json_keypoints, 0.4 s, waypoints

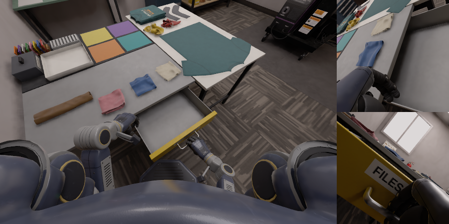R 281 -124 661, 47 33 -82, 67 48 57, 0, tips 16 40 124, 22 54 125, 4 54 125, -12 57 122, -28 55 109. L 304 167 850, 0 0 -100, -98 22 0, 25, tips 15 -27 124, 24 -66 125, 7 -67 125, -10 -40 66, -22 -40 59. Base. Head 0 60. Camera 98 1 1370, 50 0 -87, 0 -100 0
{"right": {"points": [224.5, -163.2, 759.5, 273.9, -128.3, 655.4, 287.3, -118.8, 666.8], "thumb": [15.6, 39.6, 123.9], "index": [21.7, 54.1, 124.7], "middle": [3.8, 54.1, 124.6], "ring": [-12.3, 56.6, 122.2], "little": [-27.6, 55.2, 108.9]}, "left": {"points": [303.6, 167.3, 969.8, 281.9, 172.0, 849.7, 325.8, 162.0, 849.8], "thumb": [15.0, -26.9, 124.1], "index": [23.6, -66.5, 125.0], "middle": [6.6, -67.1, 125.0], "ring": [-9.8, -40.3, 65.9], "little": [-21.7, -39.6, 59.0]}, "base": [0.0, 0.0, 0.000], "head": [0.002, 1.048]}

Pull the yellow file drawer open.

{"right": {"points": [216.7, -171.6, 761.3, 265.8, -136.1, 657.2, 279.4, -126.7, 668.8], "thumb": [17.7, 66.7, 110.9], "index": [20.1, 40.5, 118.7], "middle": [4.6, 47.9, 121.5], "ring": [-12.0, 51.8, 120.2], "little": [-28.2, 52.2, 108.0]}, "left": {"points": [303.7, 167.1, 969.8, 281.9, 171.9, 849.8, 326.0, 161.8, 849.9], "thumb": [15.1, -26.4, 123.9], "index": [23.7, -66.4, 125.0], "middle": [6.8, -67.2, 125.1], "ring": [-9.8, -40.3, 65.8], "little": [-21.3, -39.7, 58.6]}, "base": [0.0, 0.1, 0.000], "head": [0.004, 1.047]}
